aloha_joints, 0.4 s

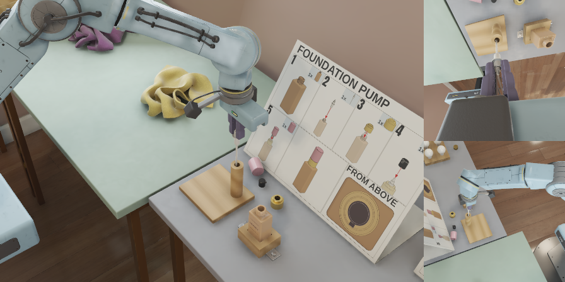R joints 23 39 -9 78 -13 73 -53, 583 -282 205, 2 0 -100, -1 -100 0, 10. Torso joints 508. Camera 14 -963 1001, 44 58 -68, 79 -61 -1
[0.400, 0.687, -0.163, 1.363, -0.232, 1.280, -0.932, 0.15, 0.508]

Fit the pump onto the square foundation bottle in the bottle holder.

[0.473, 0.691, -0.165, 1.273, -0.272, 1.388, -1.034, 0.01, 0.508]
